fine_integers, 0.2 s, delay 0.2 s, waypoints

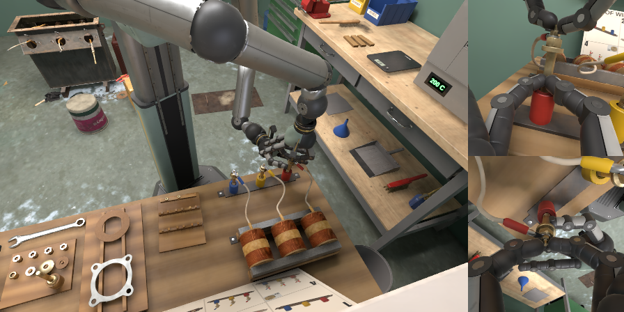R 480 138 120, -2 0 -100, -89 -46 2, 4, tips 0 -11 129, 23 102 129, 0 10 132, -23 100 132. L 463 145 63, 94 -28 19, -30 -95 10, 0, tips 0 7 144, 23 -97 135, 0 -6 148, -23 -96 135. Base. Camera 728 -372 762, -46 44 -77, 67 74 3
48034,13792,12043,26794,-16227,-371,380,0,-1134,12857,2303,10216,12929,0,1016,13159,-2303,10002,13153,46251,14480,6309,18260,-1714,21750,0,0,697,14350,2303,-9652,13450,0,-584,14785,-2303,-9572,13499,0,0,0

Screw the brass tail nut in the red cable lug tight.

48094,13677,11750,23648,-20413,-422,5,0,173,11909,2303,9306,13714,0,-1332,11309,-2303,9152,13829,47290,13959,6430,18248,-1697,21718,27,0,338,14256,2303,-9870,13317,0,749,14264,-2303,-9494,13559,8,-5,-4
